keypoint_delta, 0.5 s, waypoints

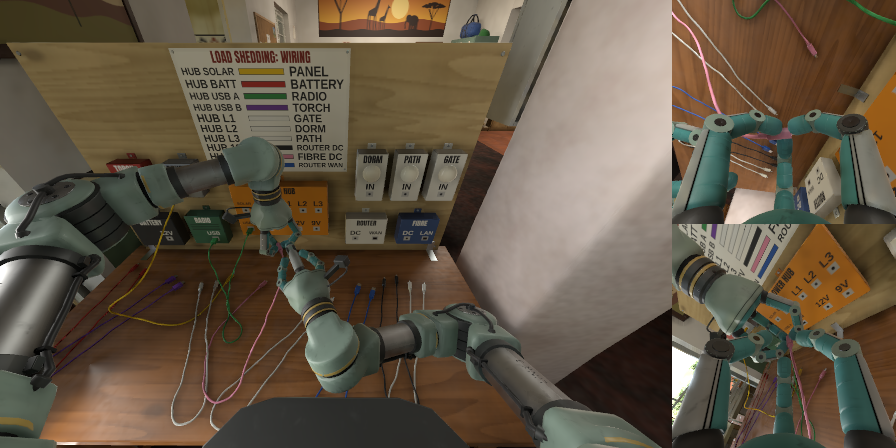R -98 361 373, -42 0 91, 15 99 7, 32, tips 0 -24 147, 21 12 147, -21 12 147. L -151 397 434, -1 100 2, -72 -2 69, 11, tips 0 14 131, 10 -5 130, -13 -7 132. Base. Head 0 36. Camera 608, 0 59 81, 100 0 0

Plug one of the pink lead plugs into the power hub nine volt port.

R492509500500505500498496500i500500500m499500500 L505490499507500491494500507t500497498i495498498m509507493 B500500500
